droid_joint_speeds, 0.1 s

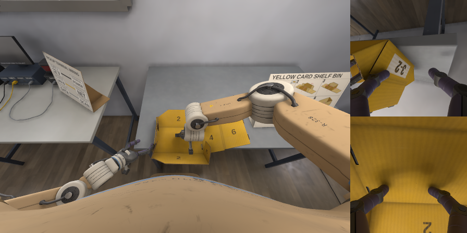R joints 71 0 -111 89 -68 -40 90, 355 -65 819, 35 0 -94, 1 100 0, 69, tips 0 -43 146, 0 43 147. L joints 0 48 -71 121 29 -32 -48, 299 155 852, 68 -43 -59, 35 90 -25, 69, tips 0 44 146, 0 -42 146. Torso joints 579. Base. Head 0 57. Camera 83 2 1435, 54 0 -84, 0 -100 0

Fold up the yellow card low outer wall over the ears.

[0.25, 0.03, 0.30, 0.44, -0.61, 0.10, 0.49, 0.42, 0.000, 0.000, 0.000, 0.000, 0.000, 0.000, -0.07, 0.57, 0.03, -0.09, -0.20, 0.54, 0.45, 0.42, 0.000, 0.000, 0.000, 0.000, -0.012, 0.001, 0.001, 0.000, 0.000, 0.00, 0.00, 0.00]
